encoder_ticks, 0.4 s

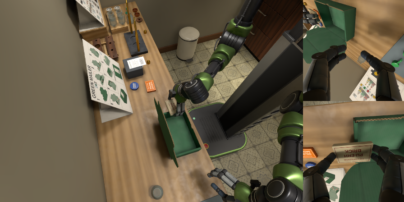R joints -39 4 94 -40 -109 -61, 454 -27 897, 21 3 -98, -7 100 2, 84, tips 0 -51 145, 12 50 147, -12 50 147. L joints 39 -11 115 10 -86 -113, 419 345 951, 44 -57 -70, 2 78 -62, 34, tips 0 26 145, 12 -25 146, -12 -25 147. Torso joints 735. Base. Camera 629 297 1619, -9 -47 -88, -97 25 -4
1609,2099,3112,1593,805,1357,84,0,-51,145,12,50,147,-12,50,147,2496,1923,3361,2160,1073,766,34,0,26,145,12,-25,146,-12,-25,147,735,0,0,2048

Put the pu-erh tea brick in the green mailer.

1500,2249,2898,1636,799,1493,69,0,-30,144,12,31,146,-12,34,146,2496,1923,3362,2160,1073,765,34,0,26,145,12,-25,146,-12,-25,147,735,0,0,2048
